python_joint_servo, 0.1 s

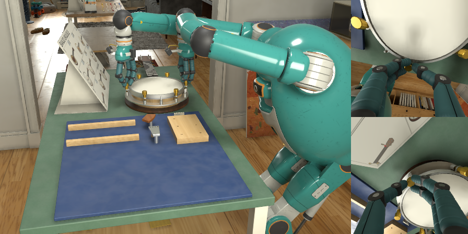R joints 119 44 -67 59 -89 102 -14, 645 -136 87, 0 0 -100, -56 -83 0, 6, tips 0 -12 144, 12 12 145, -12 9 144. L joints 133 17 -75 79 -77 93 18, 416 -158 87, 0 0 -100, 29 -96 0, 4, tips 0 13 144, 12 -4 143, -12 -13 146. Torso joints 361. Base. Camera 601 1279 568, -9 -91 -41, -99 10 0
right.servo_j([2.078, 0.774, -1.163, 1.024, -1.562, 1.773, -0.253])
right.gripper.move(0.006)
right.move_thumb(0.000, -0.012, 0.144)
right.move_index(0.012, 0.012, 0.145)
right.move_middle(-0.012, 0.009, 0.144)
left.servo_j([2.328, 0.302, -1.302, 1.377, -1.341, 1.617, 0.314])
left.gripper.move(0.004)
left.move_thumb(0.000, 0.013, 0.144)
left.move_index(0.012, -0.004, 0.143)
left.move_middle(-0.012, -0.013, 0.146)
torso.move(0.361)
base.move(0.000, 0.000, 0.000)

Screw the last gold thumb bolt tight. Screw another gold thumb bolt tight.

right.servo_j([2.078, 0.776, -1.162, 1.025, -1.564, 1.770, 0.198])
right.gripper.move(0.000)
right.move_thumb(0.000, 0.011, 0.132)
right.move_index(0.012, -0.005, 0.137)
right.move_middle(-0.012, -0.004, 0.139)
left.servo_j([2.310, 0.296, -1.271, 1.386, -1.366, 1.641, -0.125])
left.gripper.move(0.000)
left.move_thumb(0.000, -0.010, 0.132)
left.move_index(0.012, 0.003, 0.140)
left.move_middle(-0.012, 0.008, 0.136)
